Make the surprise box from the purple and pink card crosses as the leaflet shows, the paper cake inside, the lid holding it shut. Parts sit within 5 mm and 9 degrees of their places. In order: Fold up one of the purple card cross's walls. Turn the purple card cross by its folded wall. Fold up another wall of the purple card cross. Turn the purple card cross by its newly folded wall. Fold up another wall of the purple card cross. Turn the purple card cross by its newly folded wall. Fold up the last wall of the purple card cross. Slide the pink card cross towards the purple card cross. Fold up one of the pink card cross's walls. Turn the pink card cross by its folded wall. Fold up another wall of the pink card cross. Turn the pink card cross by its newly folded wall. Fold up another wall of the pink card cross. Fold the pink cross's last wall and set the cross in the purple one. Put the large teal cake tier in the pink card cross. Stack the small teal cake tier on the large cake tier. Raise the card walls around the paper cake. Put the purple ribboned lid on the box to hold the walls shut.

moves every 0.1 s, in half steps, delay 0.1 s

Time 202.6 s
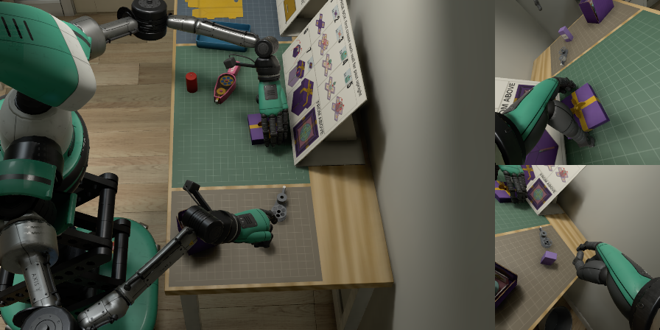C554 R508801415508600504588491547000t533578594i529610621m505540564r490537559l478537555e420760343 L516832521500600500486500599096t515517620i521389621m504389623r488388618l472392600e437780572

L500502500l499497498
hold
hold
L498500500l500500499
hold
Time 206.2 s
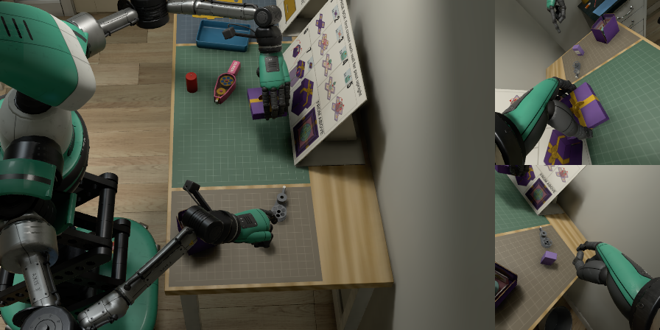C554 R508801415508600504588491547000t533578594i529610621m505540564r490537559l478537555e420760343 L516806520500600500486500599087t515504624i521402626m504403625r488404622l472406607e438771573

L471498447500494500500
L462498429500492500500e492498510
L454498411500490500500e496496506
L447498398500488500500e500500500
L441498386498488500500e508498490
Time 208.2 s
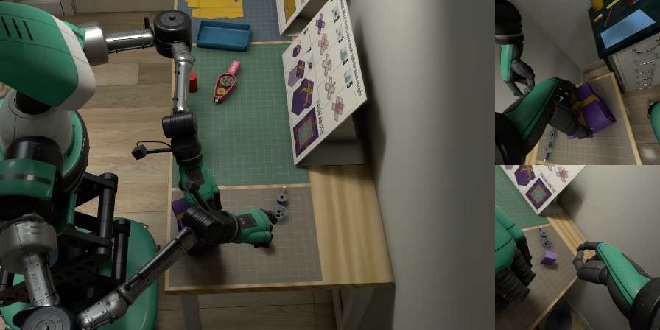C554 R508801415508600504588491547000t533578594i529610621m505540564r490537559l478537555e420760343 L472808436500600500463500593087t515504625i521402626m504403625r488404621l472406607e456768543

hold
L502502506492500504500
L506506510484500506500
L508510514480500507500
L508512514480500509500
L506514508486500508500
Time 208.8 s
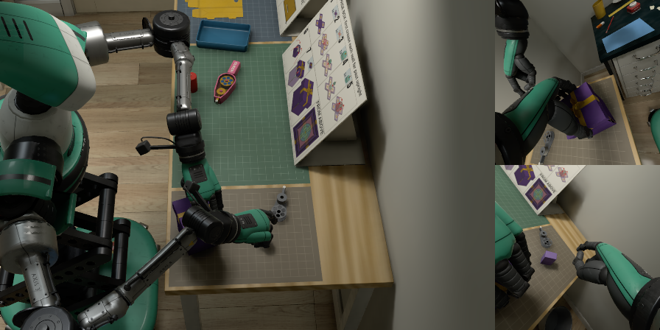C554 R508801415508600504588491547000t533578594i529610621m505540564r490537559l478537555e420760343 L473809437497600491463507593087t515504625i521402626m504403625r488404621l472406607e454772548

L502516502
L498512500498500500500
L498508498
L496502494t501490501m499504501
L496500490
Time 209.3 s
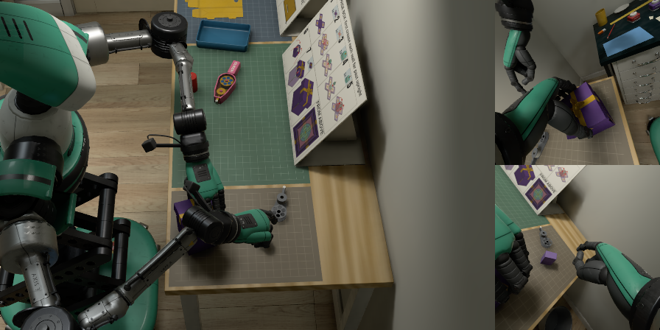C554 R508801415508600504588491547000t533578594i529610621m505540564r490537559l478537555e420760343 L473812438494599484463512592087t515504625i521402626m504403625r488404621l472406607e452777552

L496500488
L496502490502500500500
L496504492508500496500
L496506494514500494500t498491501m500504500
L496508494516500492500
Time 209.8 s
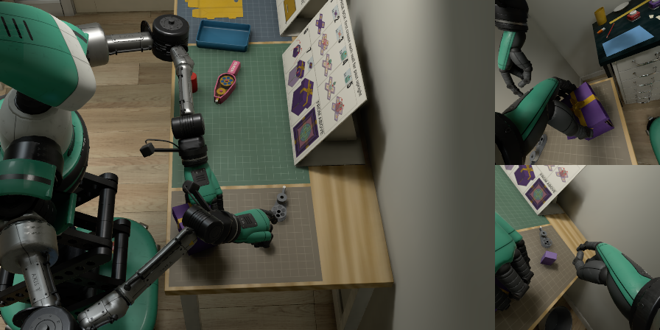C554 R508801415508600504588491547000t533578594i529610621m505540564r490537559l478537555e420760343 L472813436495599487463510592087t516504624i521402626m503403626r488404621l472406607e453776548

L496510496516500492500
L498512498514500492500
L500512500512500494500
L502514502
L502512502504500498500
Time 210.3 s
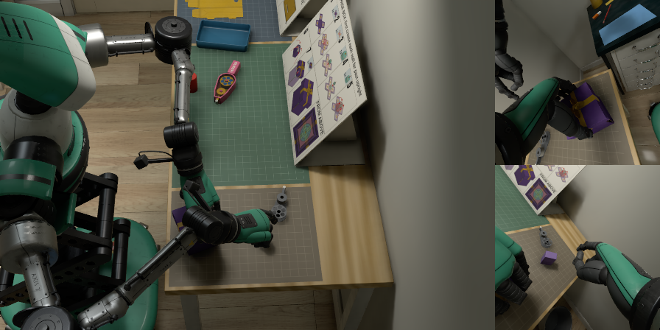C554 R508801415508600504588491547000t533578594i529610621m505540564r490537559l478537555e420760343 L472816435501600500463500593087t515505624i521402626m503403626r488404621l472406607e456773543

L500510502
L498508502
Le500496502
hold
hold
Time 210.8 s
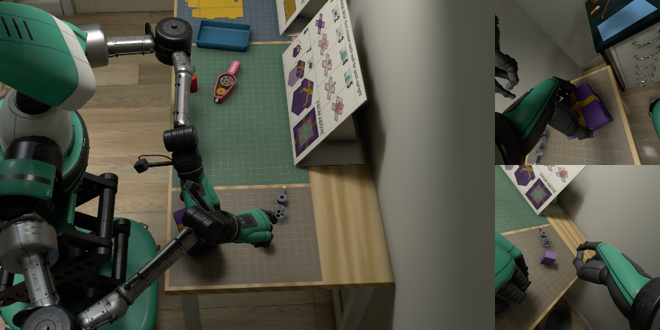C554 R508801415508600504588491547000t533578594i529610621m505540564r490537559l478537555e420760343 L472819436501600502463499593087t515505624i521402626m503403626r488404621l472406607e456773543

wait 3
Lt499492501m501503500r500503500
Lt500497500i500501500m500501500r500501500
Lt500501500i500499500m500499500r500499500
Lt500501500l500499500
Lt500501500i500498500m500498500r500498500l500498499
L500500500t500502500i500498500m500498500r500497500l500497499
Lt500504500i500496499m500495500r500495500l500495498
Lt500508498i500491496m500491499r500491499l500493496
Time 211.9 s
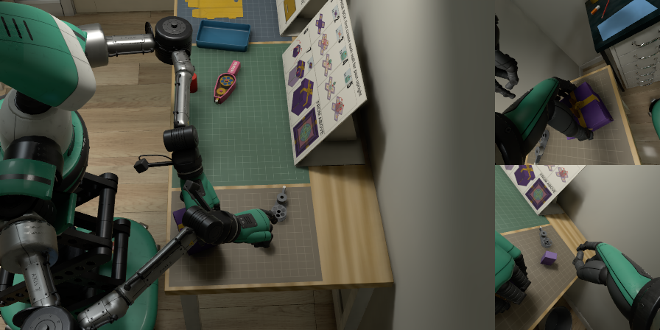C554 R508801415508600504588491547000t533578594i529610621m505540564r490537559l478537555e420760343 L472819436501600502463499593093t515508624i521399626m504401626r488401621l473405607e456773543

Lt500505498i500491496r500491499l500492496
Li500496498l499492496
Li500501501r500498500
Li500502501
hold
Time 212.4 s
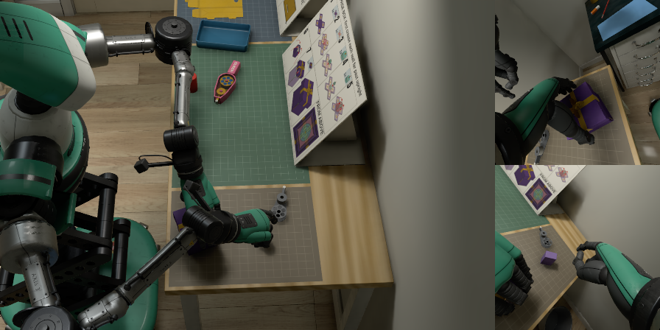C554 R508801415508600504588491547000t533578594i529610621m505540564r490537559l478537555e420760343 L472819436501600502463499593096t516514622i521391622m504392625r487391621l472394601e456773543

hold
L500498500
L500488500
L500472500
L498456500
L498448502
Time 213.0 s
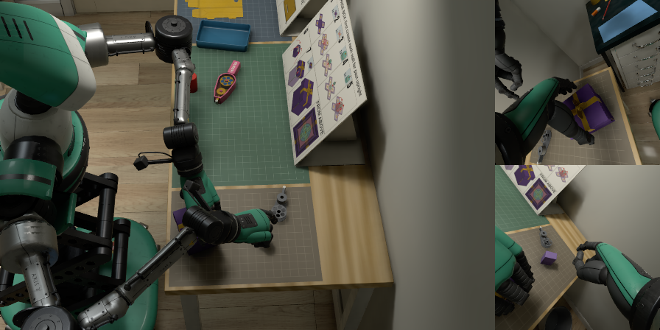C554 R508801415508600504588491547000t533578594i529610621m505540564r490537559l478537555e420760343 L473816436501600502463499593096t515514622i521392623m504392625r487391621l472395602e456772543

L502446512498498500500
L507450530498492500500
L512452554496484500500
L518452579494478500500e472478573
L521452597494474498500
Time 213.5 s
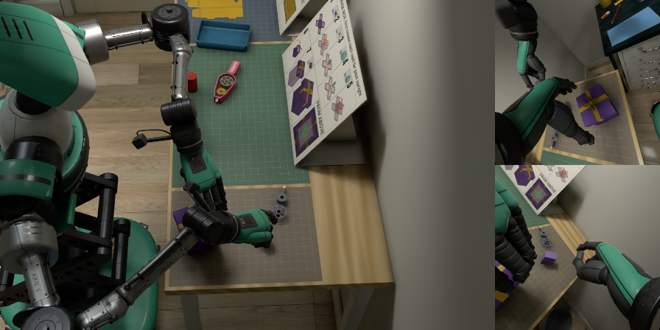C554 R508801415508600504588491547000t533578594i529610621m505540564r490537559l478537555e420760343 L474803442502600500458500591096t515514622i521392623m504392625r487391621l472395602e454767548

L523454605494470496500
L521460603494470496500
L521466595494474498500
L516476574496480498500
L511484550498486498500
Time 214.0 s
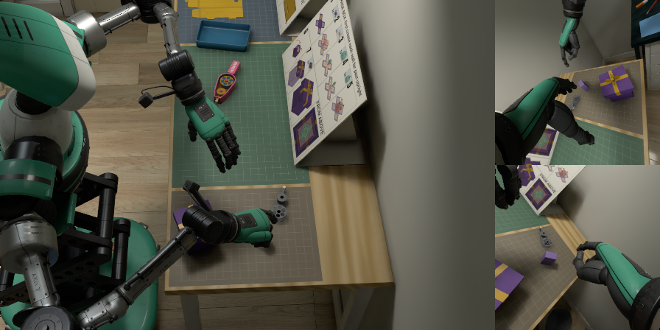C554 R508800415508600504588491547000t533578594i529610621m505540564r490537559l478537555e420760343 L480791469506600494435508576096t515514622i521392623m504392625r487391621l472395602e441764570

L507492526498492500500
L504496510
hold
hold
hold
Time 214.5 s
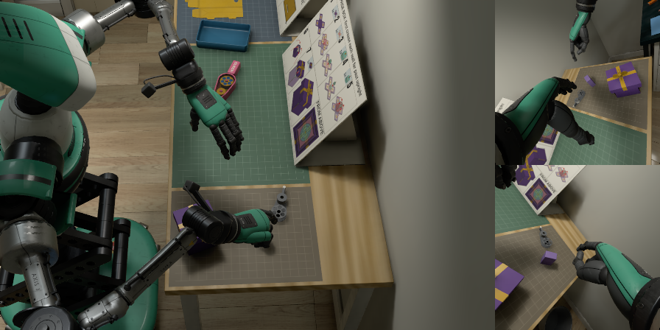C554 R508801415508600504588491547000t533578594i529610621m505540564r490537559l478537555e420760343 L481790474506600493432509572096t515514622i521392623m504392625r487391621l472395602e436764575

hold
hold
hold
hold
hold
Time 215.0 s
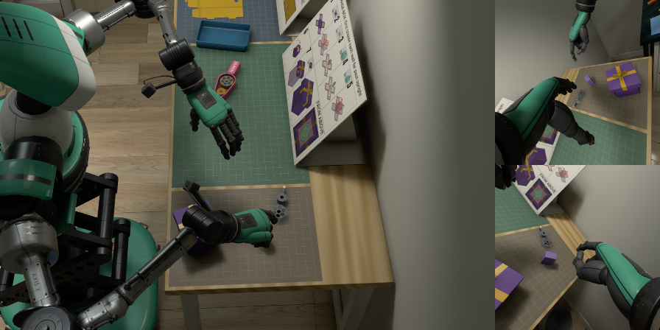C554 R508801415508600504588491547000t533578594i529610621m505540564r490537559l478537555e420760343 L481790474506600493432509572096t515514622i521392623m504392625r487391621l472395602e436764575

done
